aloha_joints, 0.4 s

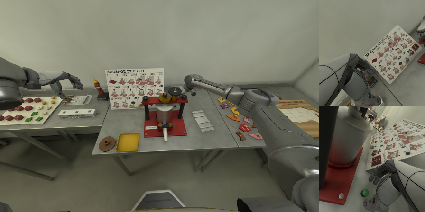R joints 63 42 -65 70 102 -53 -46, 738 -164 46, -1 1 -100, 27 96 1, 48, tips 13 19 134, 26 83 135, 7 83 135, -11 43 72. L joints 50 105 -54 135 62 -38 51, 558 380 314, 17 -5 -98, -95 26 -17, 60, tips 12 -13 134, 25 -89 135, 7 -89 136, -11 -90 132. Torso joints 803. Base. Head -3 46. Camera 137 -3 642, 69 -4 -72, -5 -100 0
[0.864, 1.840, -0.946, 2.360, 1.074, -0.660, 0.896, 0.58, 0.012, -0.013, 0.134, 0.025, -0.089, 0.135, 0.007, -0.089, 0.136, -0.011, -0.090, 0.132, 1.093, 0.730, -1.136, 1.230, 1.783, -0.926, -0.801, 0.46, 0.013, 0.019, 0.134, 0.026, 0.083, 0.135, 0.007, 0.083, 0.135, -0.011, 0.043, 0.072, 0.803, 0.000, 0.000, 0.000, -0.054, 0.803]

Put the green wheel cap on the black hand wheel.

[0.864, 1.840, -0.946, 2.361, 1.074, -0.660, 0.897, 0.58, 0.012, -0.012, 0.134, 0.025, -0.089, 0.135, 0.007, -0.090, 0.135, -0.011, -0.090, 0.132, 1.066, 0.687, -1.135, 1.174, 1.765, -0.912, -0.849, 0.26, 0.016, 0.031, 0.134, 0.026, 0.071, 0.135, 0.007, 0.071, 0.135, -0.011, 0.043, 0.072, 0.803, 0.000, 0.000, 0.000, -0.054, 0.803]
